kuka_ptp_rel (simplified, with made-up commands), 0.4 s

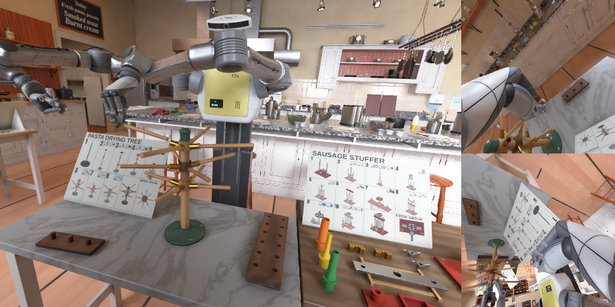R joints 58 92 -64 67 147 -109 105, 488 -551 380, 6 99 -14, -50 -9 -86, 0, tips 17 40 134, 19 53 135, 7 47 74, -11 45 66. L joints 102 3 -82 92 62 -96 104, 549 -248 359, 3 14 -99, -100 4 -3, 0, tips 17 -39 134, 17 -61 135, 7 -48 68, -11 -46 60. Torso joints 794. Base. Camera 1145 251 471, -94 -20 -27, -22 97 6

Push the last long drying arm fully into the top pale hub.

R: PTP_REL {A1 -0.03, A2 -0.08, A3 0.00, A4 -0.22, A5 -0.03, A6 -0.11, A7 -0.12}
R: SET_index({index_x 0.2, index_y 0.9, index_z -0.1})
L: PTP_REL {A1 -0.37, A2 -0.62, A3 -0.21, A4 -0.86, A5 0.37, A6 -0.14, A7 -0.09}
L: GRIP(0.6)
